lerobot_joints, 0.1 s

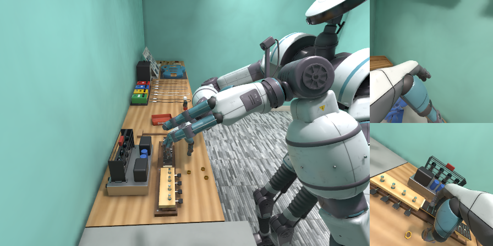R joints 64 41 -66 122 26 -91 75, 613 -85 106, -2 2 -100, 99 -11 -2, 72, tips 22 12 153, 30 104 155, 5 104 154. L joints 51 40 2 133 36 -94 90, 660 298 506, 60 -57 -56, -71 -70 -5, 119, tips 21 14 152, 30 -130 154, 6 -130 154. Torso joints 524. Base. Camera 764 724 738, -18 -85 -49, -98 19 3
{"right_j1.pos": 64.3, "right_j2.pos": 41.2, "right_j3.pos": -66.5, "right_j4.pos": 122.1, "right_j5.pos": 25.5, "right_j6.pos": -90.7, "right_j7.pos": 75.0, "right_grip.pos": 60, "right_thumb_x.pos": 21.5, "right_thumb_y.pos": 11.6, "right_thumb_z.pos": 153.4, "right_index_x.pos": 29.8, "right_index_y.pos": 103.9, "right_index_z.pos": 154.8, "right_middle_x.pos": 5.4, "right_middle_y.pos": 103.8, "right_middle_z.pos": 154.4, "left_j1.pos": 50.6, "left_j2.pos": 40.3, "left_j3.pos": 1.7, "left_j4.pos": 133.3, "left_j5.pos": 36.3, "left_j6.pos": -94.3, "left_j7.pos": 90.2, "left_grip.pos": 100, "left_thumb_x.pos": 21.4, "left_thumb_y.pos": 13.5, "left_thumb_z.pos": 151.9, "left_index_x.pos": 29.9, "left_index_y.pos": -129.6, "left_index_z.pos": 153.6, "left_middle_x.pos": 5.8, "left_middle_y.pos": -130.1, "left_middle_z.pos": 154.5, "t1.pos": 523.8, "forward.pos": 0.0, "left.pos": 0.0, "turn_left.pos": 0.0}

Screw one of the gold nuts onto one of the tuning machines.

{"right_j1.pos": 64.3, "right_j2.pos": 41.2, "right_j3.pos": -66.5, "right_j4.pos": 122.0, "right_j5.pos": 25.6, "right_j6.pos": -90.7, "right_j7.pos": 75.0, "right_grip.pos": 62, "right_thumb_x.pos": 21.5, "right_thumb_y.pos": 5.1, "right_thumb_z.pos": 153.9, "right_index_x.pos": 27.8, "right_index_y.pos": 112.4, "right_index_z.pos": 155.3, "right_middle_x.pos": 6.0, "right_middle_y.pos": 89.8, "right_middle_z.pos": 146.9, "left_j1.pos": 50.6, "left_j2.pos": 40.3, "left_j3.pos": 1.7, "left_j4.pos": 133.3, "left_j5.pos": 36.3, "left_j6.pos": -94.3, "left_j7.pos": 90.2, "left_grip.pos": 100, "left_thumb_x.pos": 21.3, "left_thumb_y.pos": 13.5, "left_thumb_z.pos": 151.9, "left_index_x.pos": 29.9, "left_index_y.pos": -129.5, "left_index_z.pos": 153.6, "left_middle_x.pos": 5.8, "left_middle_y.pos": -130.0, "left_middle_z.pos": 154.5, "t1.pos": 523.8, "forward.pos": -0.1, "left.pos": -0.1, "turn_left.pos": 0.0}
